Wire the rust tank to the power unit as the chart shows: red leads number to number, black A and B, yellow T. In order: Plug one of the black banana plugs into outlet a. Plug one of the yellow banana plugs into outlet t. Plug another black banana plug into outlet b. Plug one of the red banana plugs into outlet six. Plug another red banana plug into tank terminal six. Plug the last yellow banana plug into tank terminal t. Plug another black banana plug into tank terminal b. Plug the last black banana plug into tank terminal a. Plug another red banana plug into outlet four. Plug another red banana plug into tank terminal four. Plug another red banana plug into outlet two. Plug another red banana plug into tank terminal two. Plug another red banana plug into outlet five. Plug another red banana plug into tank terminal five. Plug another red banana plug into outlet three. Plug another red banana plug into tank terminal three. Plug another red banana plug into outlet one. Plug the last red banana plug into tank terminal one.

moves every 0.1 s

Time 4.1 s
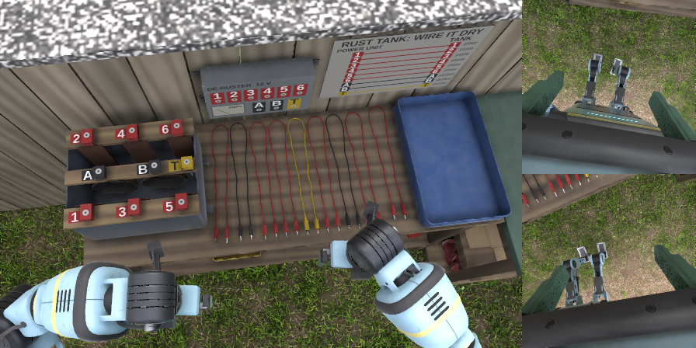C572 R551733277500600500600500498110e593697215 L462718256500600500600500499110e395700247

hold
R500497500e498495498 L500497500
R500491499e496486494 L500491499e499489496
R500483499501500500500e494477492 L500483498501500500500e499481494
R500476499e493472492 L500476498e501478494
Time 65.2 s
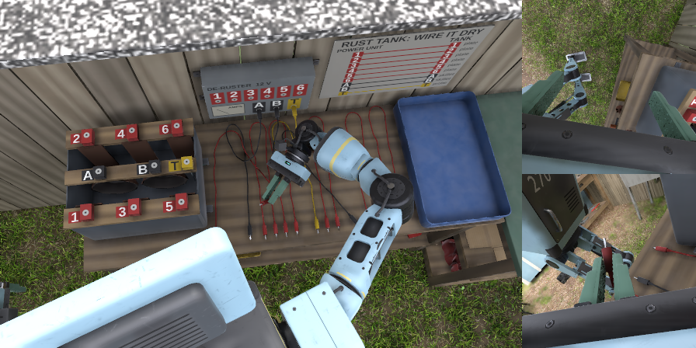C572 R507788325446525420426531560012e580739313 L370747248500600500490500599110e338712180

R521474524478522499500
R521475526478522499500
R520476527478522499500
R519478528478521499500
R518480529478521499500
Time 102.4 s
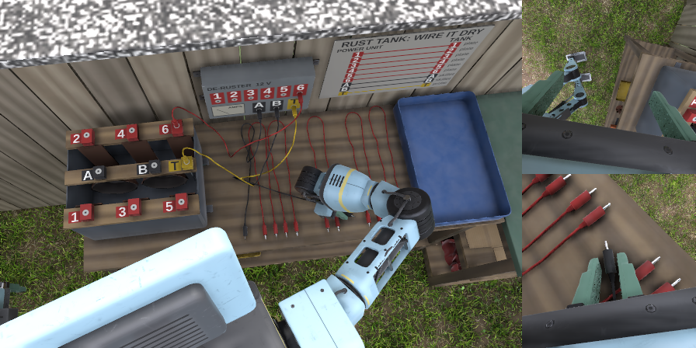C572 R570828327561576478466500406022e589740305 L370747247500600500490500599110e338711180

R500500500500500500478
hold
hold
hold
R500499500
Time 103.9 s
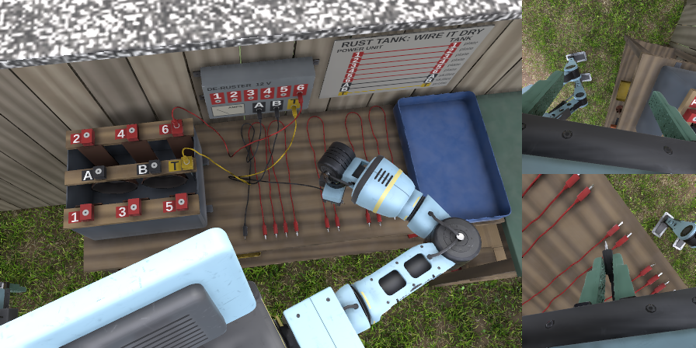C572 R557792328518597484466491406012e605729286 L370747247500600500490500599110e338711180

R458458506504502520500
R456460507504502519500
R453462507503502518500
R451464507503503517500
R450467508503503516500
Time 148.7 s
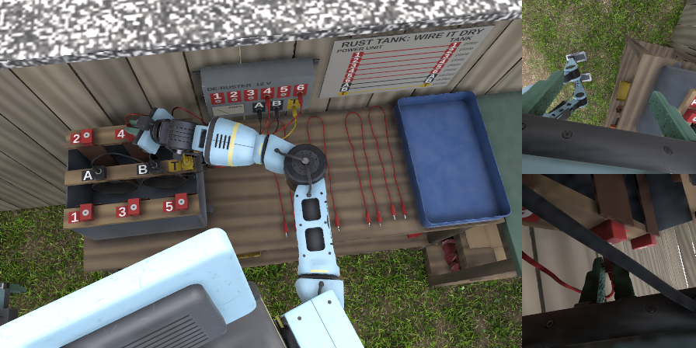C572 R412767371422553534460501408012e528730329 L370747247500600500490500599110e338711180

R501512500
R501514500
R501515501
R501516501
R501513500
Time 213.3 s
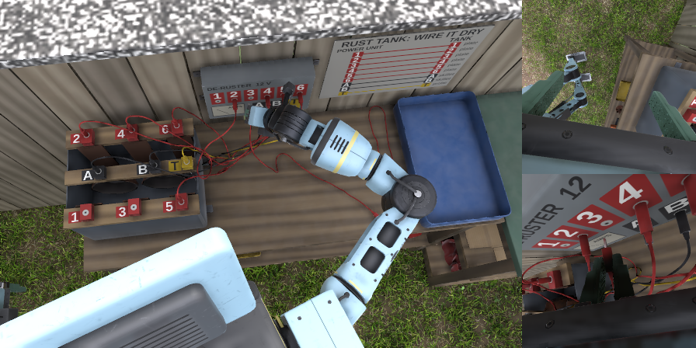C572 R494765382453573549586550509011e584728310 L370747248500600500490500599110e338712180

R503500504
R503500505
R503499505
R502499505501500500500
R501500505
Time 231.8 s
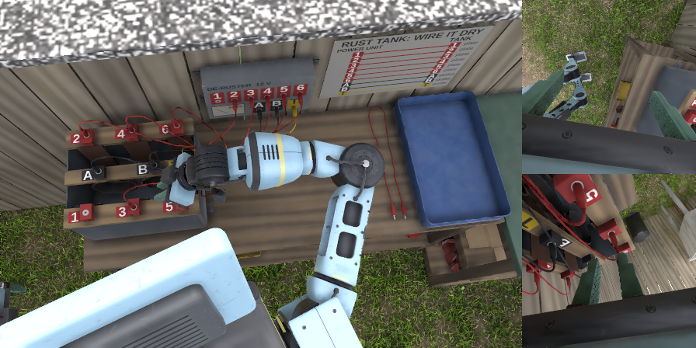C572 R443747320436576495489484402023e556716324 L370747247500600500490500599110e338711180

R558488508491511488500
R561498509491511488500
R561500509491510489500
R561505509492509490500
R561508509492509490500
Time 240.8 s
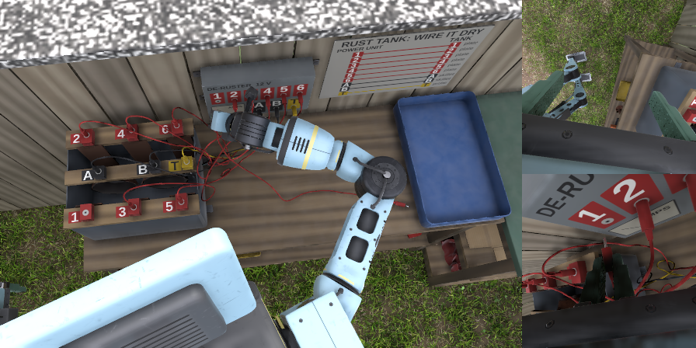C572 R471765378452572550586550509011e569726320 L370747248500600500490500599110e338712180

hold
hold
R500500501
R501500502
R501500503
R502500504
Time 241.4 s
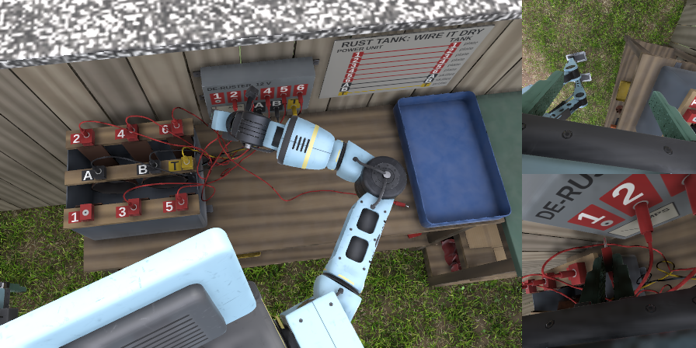C572 R471765379452572550586550509011e569726320 L370747248500600500490500599110e338712180

R502500504
R502500505
R502500505499500499500
R502500505
R501500505
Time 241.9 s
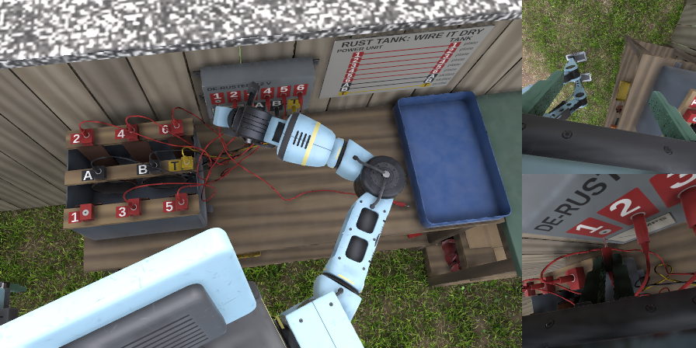C572 R472765381453573549586550509011e568726320 L370747248500600500490500599110e338712180

R501500505
R500500505
R499500505
R499500505
R499499506
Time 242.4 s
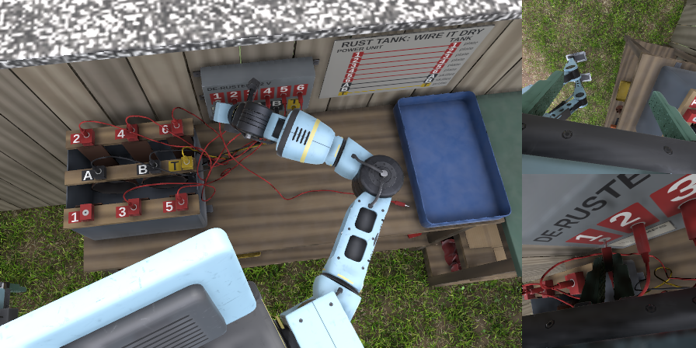C572 R472765384453574548587549509011e567726321 L370747247500600500490500599110e338712180

R499499507
R499499508
R499499508
R499499509
R499499511
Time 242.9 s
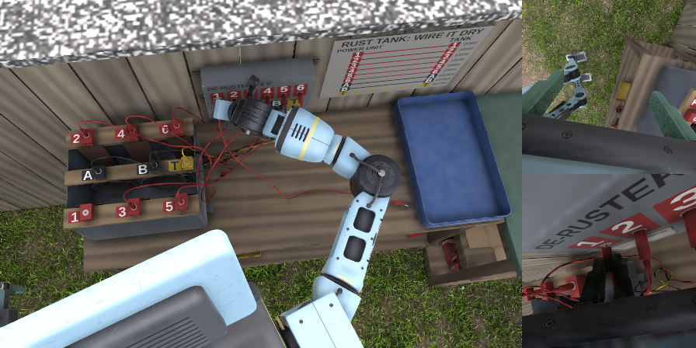C572 R472765385453574548587549509011e566726321 L370747247500600501490499599110e338712180

R499499513502501501500
R499499514
R499499512
R499499513
hold
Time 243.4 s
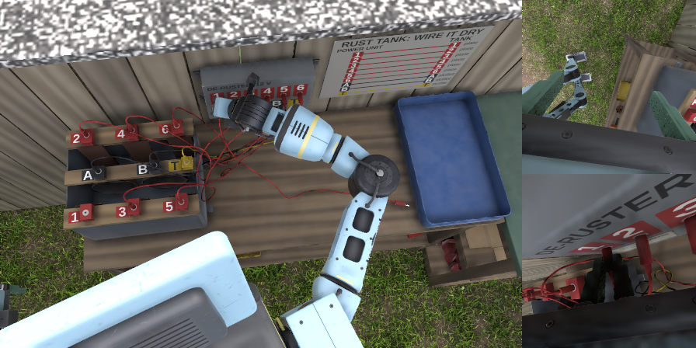C572 R472765386453575547587549509011e565726322 L370747247500600501490499599110e338712180

R499502503500500500500
hold
hold
hold
hold
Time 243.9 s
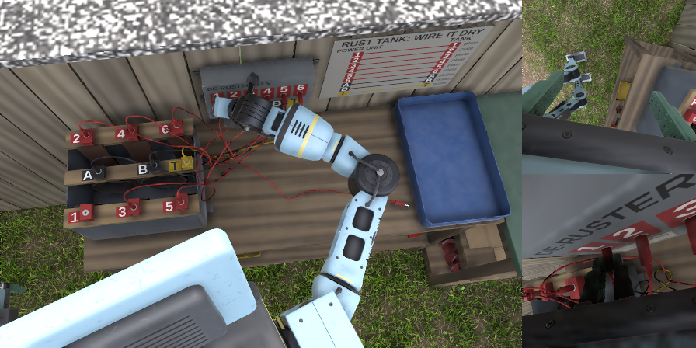C572 R472766386453575546587549509011e565726322 L370747247500600501490500599110e338712180

hold
R500501501
R500501499
hold
R500501498
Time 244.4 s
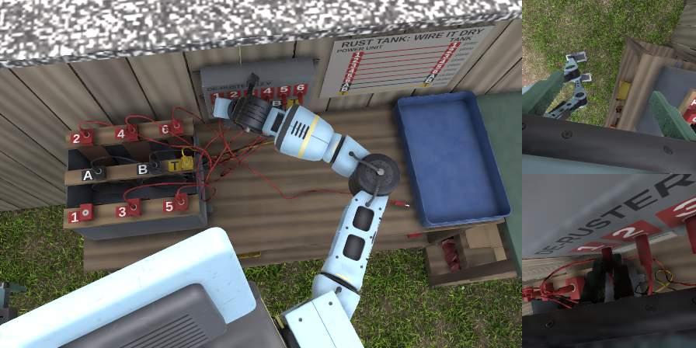C572 R472766386453575547587549509011e565726322 L370747248500600500490500599110e338712180

hold
hold
R500500500500500500500
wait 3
R500500500500500500511
hold
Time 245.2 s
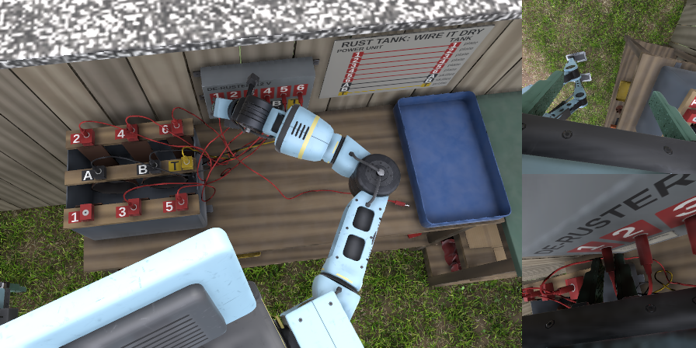C572 R472766386453574547587549509022e565726322 L370747248500600500490500599110e338712180

hold
hold
R501499498
R503496494499500500500
R506491490498501499500
R511485485497503499500
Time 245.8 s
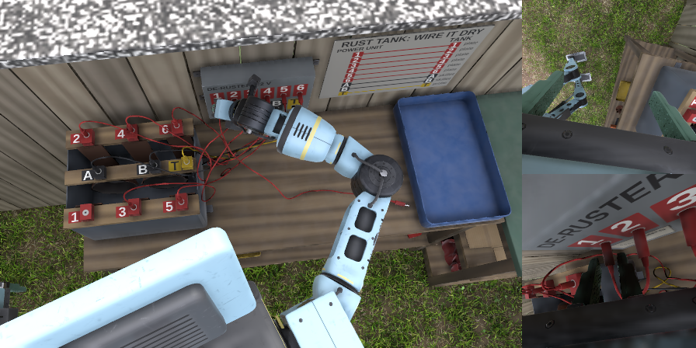C572 R473764384453575546587549508022e567726321 L370747248500600500490500599110e338712180

R517480481494507498500
R525477478489513497500
R534481477485518495500
R544488476483522494500
R551496476484523493500
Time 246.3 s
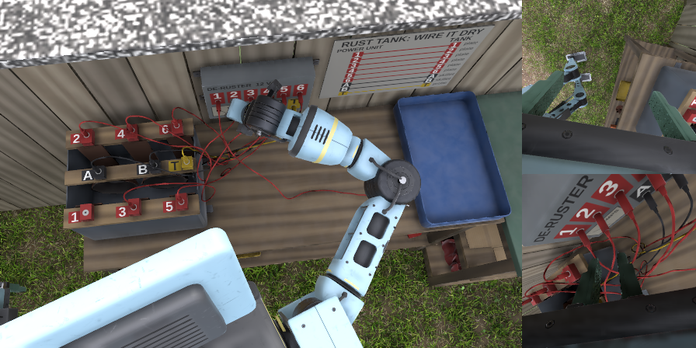C572 R489754372470587540587542475022e574720317 L370747248500600500490500599110e338712180

R556504477485522493500
R558510478487521493500e526500482
R558514480490520493500e526501480
R557517481491519492500
R557520482492519492500
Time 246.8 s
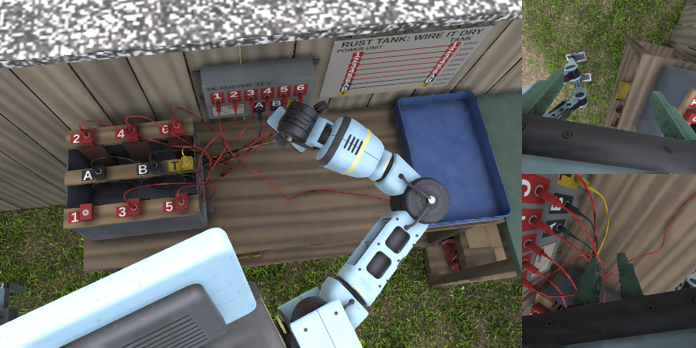C572 R520759361495596527573522436022e588721306 L370747248500600501490500599110e338712180

R555523483493518493500
R555524484493517493500
R554525484494517492500
R553526485495517492500
R552527486496516492500
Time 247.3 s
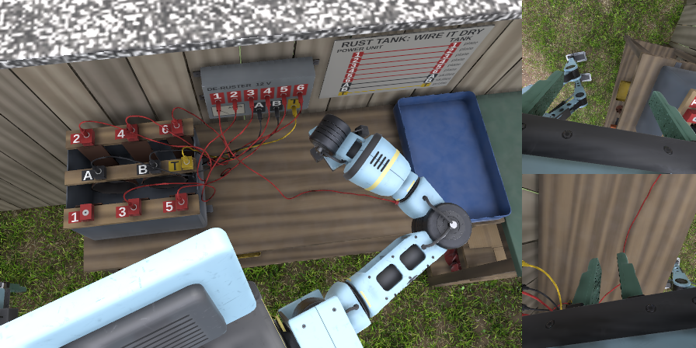C572 R550772352515598514550505413022e600726293 L370747248500600500490500599110e338712180

R551528486497516491500
R550529486497516491500
R550531487498517490500
R549533488499517490500
R547534488499517489500
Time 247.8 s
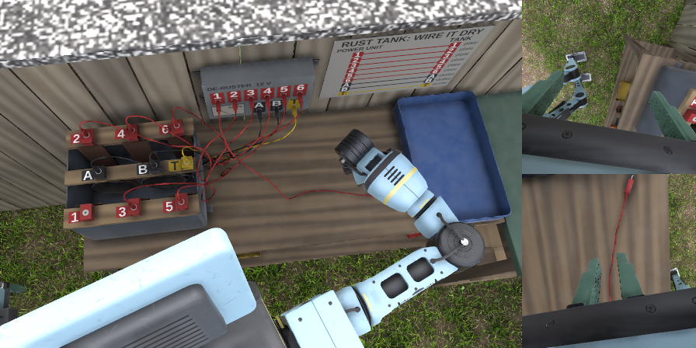C572 R578789345534594502520495402022e606728283 L370747248500600500490500599110e338712180

R546535488499518488500
R543537489501518487500
R539539490502518486500
R534539492502519485500
R527534494502517486500
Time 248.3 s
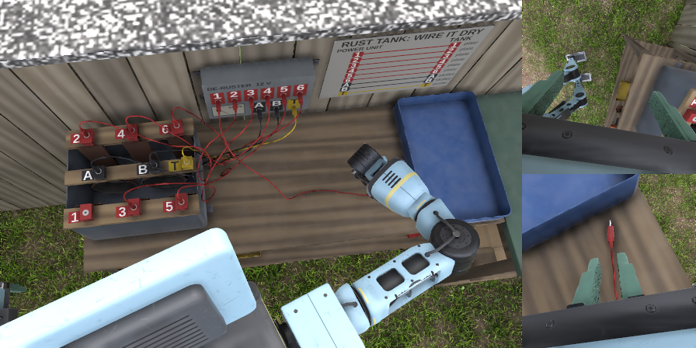C572 R601810339555583487483495401022e605730286 L370747247500600501490500599110e338712180

R516524496502512490500
R508514498502507494500
R503506499
R501501499500500499500
hold
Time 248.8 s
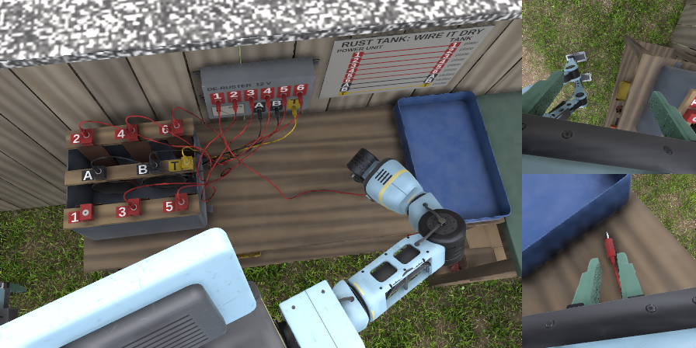C572 R606818338561577481471500404022e602732290 L370747247500600500490500599110e338712180

R499500500
hold
hold
R499500501
hold
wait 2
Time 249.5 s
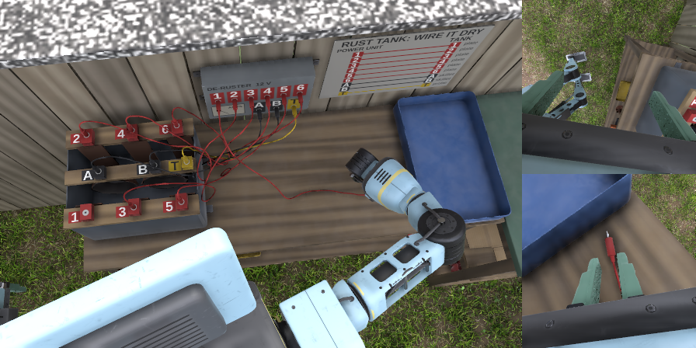C572 R605818338561577482471500404022e602732291 L370747248500600500490500599110e338712180

R508507497
R515514495500499500500
R516518494
R513518495500499500500
R508515497
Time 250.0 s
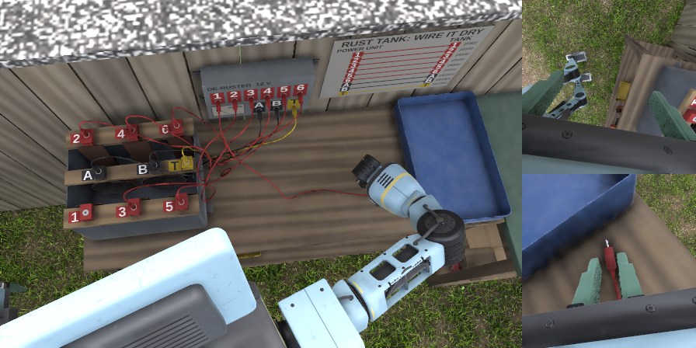C572 R612825336562577482472499404022e602733291 L370747248500600500490500599110e338712180

R504511499
hold
R501502500
hold
hold
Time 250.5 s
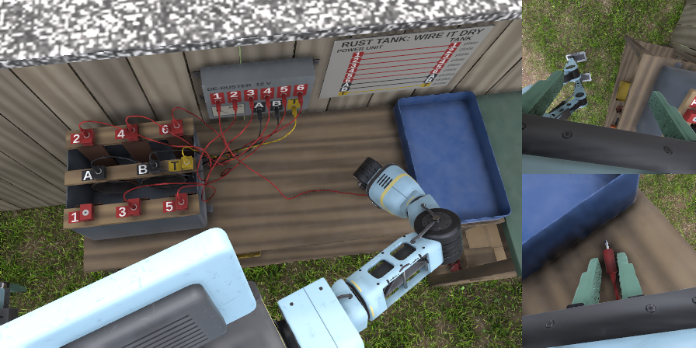C572 R613828336562577482473500404022e601734291 L370747248500600500490500599110e338712180

R499500500500500500478
hold
hold
hold
R500499500
R500495498
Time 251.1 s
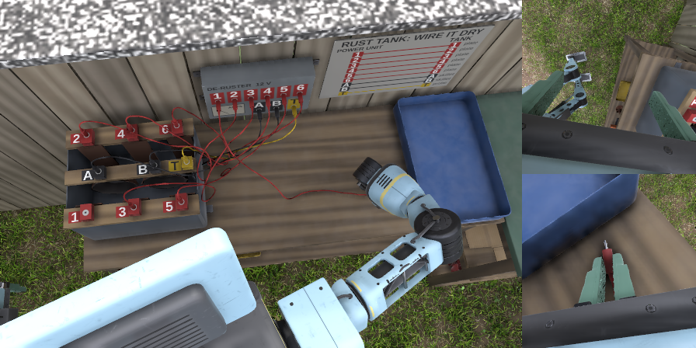C572 R613827336562577482473500404012e601734291 L370747248500600500490500599110e338712180

R500489495
R500478492500500503500
R497468490499499508500
R489460489498499515500
R480454489497499522500
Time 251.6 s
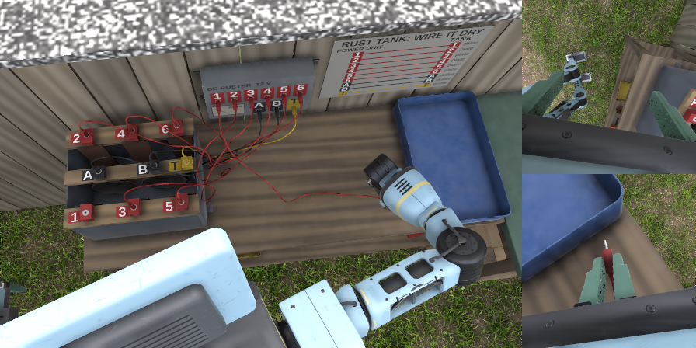C572 R609811331548586482475494403012e608728280 L370747248500600500490500599110e338712180

R471454491497499524500e513493467
R462456492497499524500e508500477
R455459493497499522500
R451461493498499521500
R448465494498499519500
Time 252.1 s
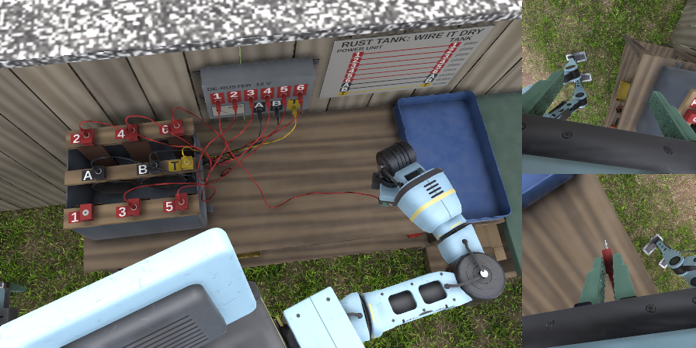C572 R587788326511597479482481403012e612726267 L370747248500600500490500599110e338711180

R446467494498499517500
R444469495499499516500e498503507
R443471495499499515500e497505511
R443473496499499515500e495503515
R442474496499499514500e494500518
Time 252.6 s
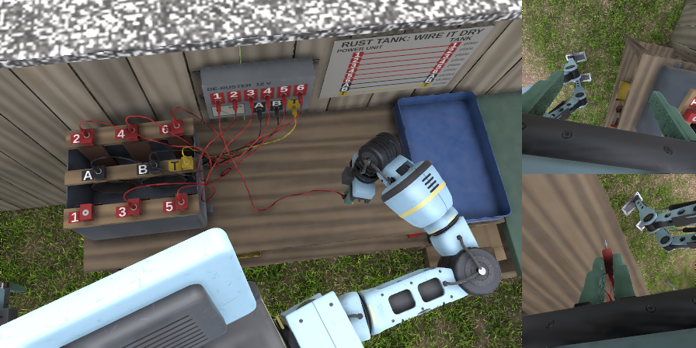C572 R557772323484596478491476403012e611727272 L370747248500600500490500599110e338711180

R442477495499499513500e492500521
R441477496500499512500
R441478497500500511500
R440478496500500511500
R440480496500500511500
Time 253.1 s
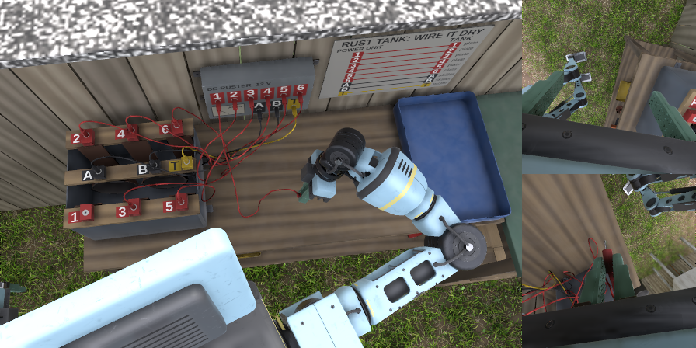C572 R525759321464591478497475403012e605726285 L370747248500600500490500599110e338712180

R440481497501500510500
R440483497501499510500
R440483497501499510500
R439484497501500509500e472492533
R439485497501500508500
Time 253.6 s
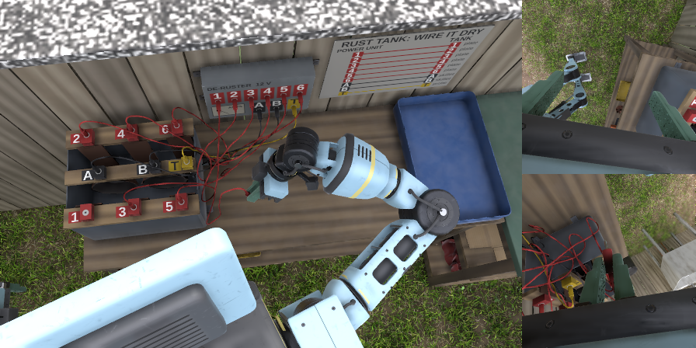C572 R493750319450584479503477403012e592723303 L370747248500600500490500599110e338712180

R439485497501500508500
R438486497501500508500
R440488498501500507500e459493528
R439489498502500507500e457490525
R439490497502501507500
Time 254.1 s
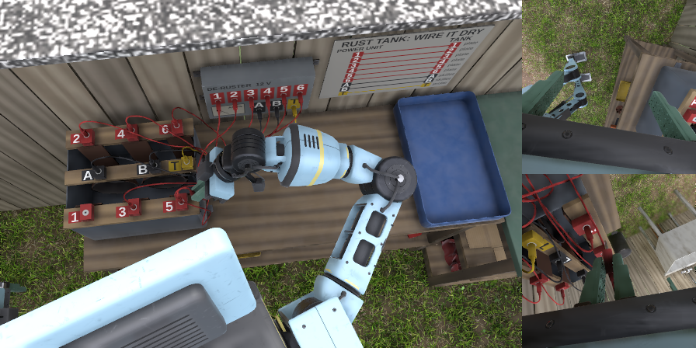C572 R460743317440577480507480402012e570719319 L370747248500600500490500599110e338712180

R438491497502501507500
R438493498502500507500
R438495498502500506500
R439497498503500505500e449492509
R438499498504500506500
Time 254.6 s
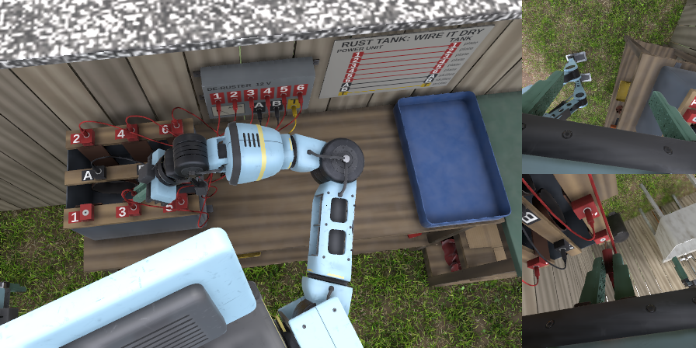C572 R430740315433572482509484402012e543715327 L370747248500600500490500599110e338711180

R439501498504501506500
R439507498504501505500
R440512498505500505500
R445519498505500505500
R454527499506500505500
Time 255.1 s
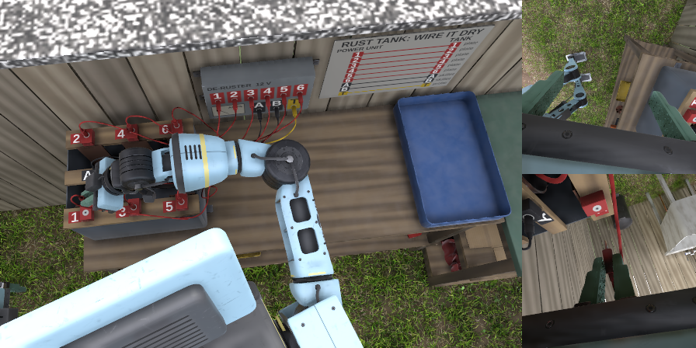C572 R396746313426566488511494401012e515717326 L370747248500600500490500599110e338711180

R466532500506500504500e473512495
R479532502504500503500
R487529504503501502500
R493521504
R496514503
